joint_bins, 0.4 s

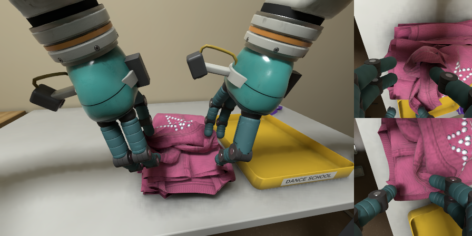R joints 77 60 -70 129 69 -77 96, 391 -113 125, 26 16 -95, 96 -17 23, 40, tips 0 -29 146, 12 28 147, -12 28 147. L joints 79 44 -68 121 -116 77 89, 402 4 130, 27 -27 -92, 95 -4 30, 40, tips 0 29 145, 12 -28 147, -12 -27 147. Torso joints 483. Base. Head -9 26. Camera 199 -14 270, 89 -13 -44, -15 -99 0

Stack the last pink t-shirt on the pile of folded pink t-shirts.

128 128 130 131 142 126 129 82 128 128 128 128 128 128 128 128 128 127 128 131 131 140 131 131 83 128 128 128 128 128 128 128 128 128 128 128 128 128 128 128
